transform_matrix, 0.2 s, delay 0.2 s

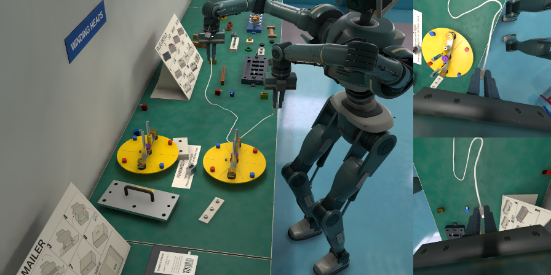R 477 -385 261, 1 1 -100, 95 -32 0, 10. L 392 52 261, 1 3 -100, -93 37 0, 10. Base. Camera 1132 1223 1135, -29 -74 -60, -93 37 0
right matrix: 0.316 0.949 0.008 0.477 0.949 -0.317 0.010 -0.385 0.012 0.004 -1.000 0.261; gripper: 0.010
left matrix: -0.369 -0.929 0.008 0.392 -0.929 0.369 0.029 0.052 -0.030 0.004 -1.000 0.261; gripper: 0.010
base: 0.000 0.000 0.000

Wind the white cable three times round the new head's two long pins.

right matrix: 0.191 0.982 0.006 0.442 0.982 -0.191 0.007 -0.455 0.008 0.005 -1.000 0.318; gripper: 0.000
left matrix: -0.324 -0.946 0.017 0.384 -0.944 0.324 0.067 0.139 -0.069 0.006 -0.998 0.315; gripper: 0.000
